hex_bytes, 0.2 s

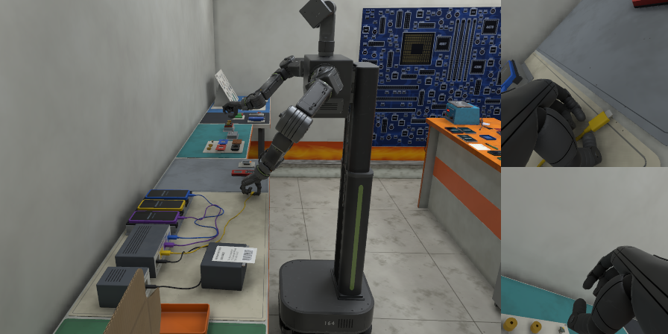R -129 483 2114, -50 84 22, -72 -54 44, 7, tips 15 25 91, 15 53 92, 6 37 62, -8 34 55, -18 33 50. L -3 680 1522, 2 100 7, 95 0 -31, 9, tips 14 -24 90, 15 -55 92, 5 -37 62, -8 -33 55, -18 -33 50. Base. Camera 681, 0 34 94, 100 1 0

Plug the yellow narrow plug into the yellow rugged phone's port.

800800800800800800E91800800800800800800800800800800800800800800800800800800800800800E31800800800800800800800800800800800800800800800800800800
